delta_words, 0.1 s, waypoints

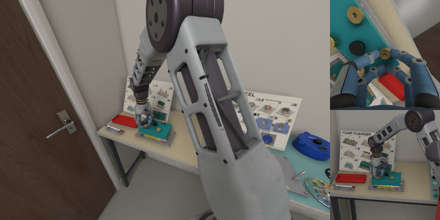R -125 441 529, 0 100 1, -83 1 -56, 20, tips 18 -18 146, 18 18 146, -18 6 142, -18 -6 143. Base. Head -18 33. Camera 541, 0 54 84, 100 0 0

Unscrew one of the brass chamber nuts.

R left 5 near 6 ccw 26 close 15t500517494i500478491m500487494r500513494 B500500500 E501500
